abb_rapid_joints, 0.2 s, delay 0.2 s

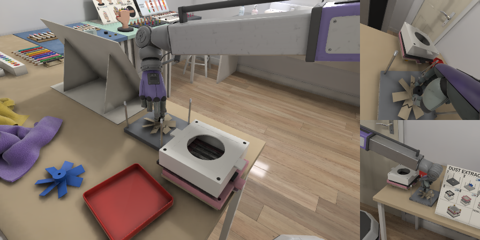R joints 2 77 306 26 -103 -134, 732 49 821, 0 0 -100, -67 74 0, 17, tips 15 31 122, 24 62 122, 6 63 123, -8 29 64, -17 31 57. Torso joints 695. Base. Camera 391 517 1216, 40 -71 -58, -85 -52 5
MoveAbsJ [1.8,77.3,305.7,26.5,-103.2,-134.0], vmax, fine, tool0;
g_MoveTo 16.7;
Set_thumb [15.2,31.1,121.8];
Set_index [24.1,62.2,122.4];
Set_middle [5.6,63.5,122.6];
Set_ring [-7.9,28.9,64.3];
Set_little [-16.8,30.8,56.6];
Set_torso [694.6];
Set_base [0.0,0.0,0.0];

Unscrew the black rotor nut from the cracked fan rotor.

MoveAbsJ [2.1,77.3,302.5,27.7,-102.1,-131.1], vmax, fine, tool0;
g_MoveTo 3.0;
Set_thumb [15.3,33.1,121.8];
Set_index [24.2,61.2,122.4];
Set_middle [5.6,62.5,122.6];
Set_ring [-8.5,29.3,62.8];
Set_little [-16.3,31.0,57.9];
Set_base [0.1,0.0,0.0];
